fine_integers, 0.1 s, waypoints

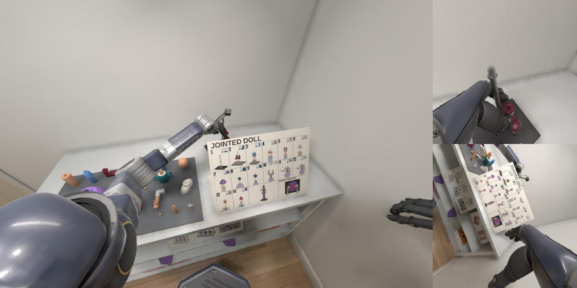R 358 -363 253, 30 -17 -94, 51 86 0, 96, tips 15 -12 123, 21 106 124, 4 106 125, -13 107 122, -28 104 102. L 708 210 109, 32 -45 -84, -81 -58 0, 15, tips 15 -29 124, 24 -60 126, 7 -59 125, -10 -43 56, -22 -42 51. Base. Camera 111 29 608, 69 27 -68, 36 -93 0
35820,-36316,25330,7347,27038,-1239,9600,1495,-1205,12306,2111,10565,12424,396,10632,12532,-1254,10668,12163,-2814,10436,10223,70780,21031,10868,24739,-12737,7371,1505,1494,-2948,12422,2449,-6018,12564,657,-5888,12523,-1014,-4271,5610,-2179,-4161,5087,0,0,0

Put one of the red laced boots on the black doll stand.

35833,-36298,25364,7382,27011,-1322,9600,1492,-1200,12307,2113,10562,12425,393,10631,12533,-1256,10666,12164,-2815,10434,10224,70662,21123,6865,24750,-12724,7396,87,1816,-4474,11946,2247,-5031,12218,598,-5437,12329,-1027,-4298,5598,-2141,-4161,5080,40,-3,-5
